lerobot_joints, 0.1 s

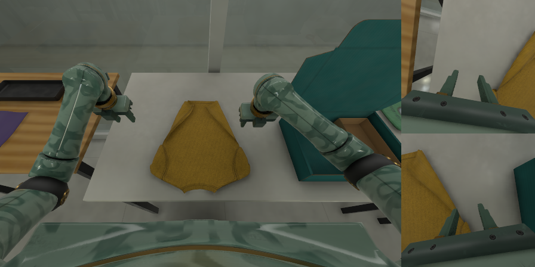R joints 45 32 -47 110 85 -130 98, 478 -187 98, 24 -4 -97, -1 -100 4, 45. L joints 32 27 -15 108 90 -146 81, 490 282 112, 21 0 -98, 0 -100 0, 45. Torso joints 343. Base. Head 0 57. Camera 134 0 566, 54 0 -84, 0 -100 0
{"right_j1.pos": 45.0, "right_j2.pos": 32.5, "right_j3.pos": -47.2, "right_j4.pos": 110.5, "right_j5.pos": 85.5, "right_j6.pos": -129.5, "right_j7.pos": 98.2, "right_grip.pos": 41, "left_j1.pos": 32.3, "left_j2.pos": 26.8, "left_j3.pos": -15.4, "left_j4.pos": 107.6, "left_j5.pos": 89.6, "left_j6.pos": -145.8, "left_j7.pos": 81.4, "left_grip.pos": 41, "t1.pos": 343.0, "forward.pos": 0.0, "left.pos": 0.0, "turn_left.pos": 0.0, "pan.pos": 0.0, "tilt.pos": 57.3}

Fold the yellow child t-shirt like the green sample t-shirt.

{"right_j1.pos": 43.3, "right_j2.pos": 38.7, "right_j3.pos": -45.2, "right_j4.pos": 114.9, "right_j5.pos": 92.6, "right_j6.pos": -129.6, "right_j7.pos": 98.3, "right_grip.pos": 41, "left_j1.pos": 32.3, "left_j2.pos": 26.7, "left_j3.pos": -15.4, "left_j4.pos": 107.4, "left_j5.pos": 89.4, "left_j6.pos": -145.7, "left_j7.pos": 81.2, "left_grip.pos": 41, "t1.pos": 343.0, "forward.pos": 0.2, "left.pos": 0.0, "turn_left.pos": 0.0, "pan.pos": 0.0, "tilt.pos": 57.2}
